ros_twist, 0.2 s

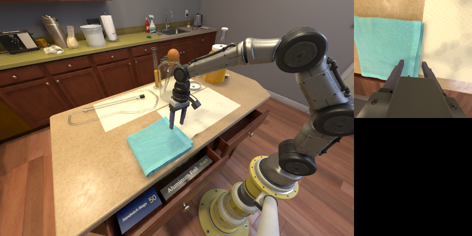R 394 202 65, 0 14 -99, 1 -99 -14, 50. Camera 66 450 497, 58 -44 -69, -61 -80 0

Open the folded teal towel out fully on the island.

twist: {linear: {x: 0.006, y: 0.004, z: -0.060}, angular: {x: 0.00, y: 0.00, z: 0.00}}
gripper: {position: 0.050}
